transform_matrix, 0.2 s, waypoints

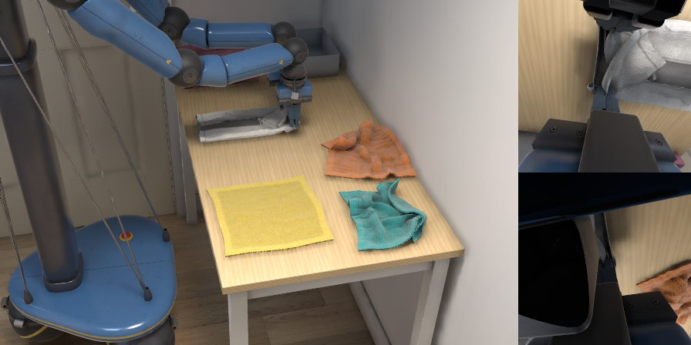R 630 -53 38, 2 0 -100, 100 1 2, 4. L 622 57 37, 2 0 -100, -100 0 -2, 5. Base. Camera 261 -1686 1093, 13 79 -60, 99 -16 0
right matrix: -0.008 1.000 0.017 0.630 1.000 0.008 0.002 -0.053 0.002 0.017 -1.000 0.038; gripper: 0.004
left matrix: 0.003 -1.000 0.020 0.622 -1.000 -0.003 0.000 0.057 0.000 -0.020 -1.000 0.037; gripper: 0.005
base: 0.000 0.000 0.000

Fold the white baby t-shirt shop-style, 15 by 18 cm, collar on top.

right matrix: -0.008 0.999 0.051 0.618 1.000 0.008 -0.003 -0.054 -0.004 0.051 -0.999 0.052; gripper: 0.006
left matrix: 0.003 -0.999 0.046 0.612 -1.000 -0.004 -0.004 0.056 0.004 -0.046 -0.999 0.051; gripper: 0.004
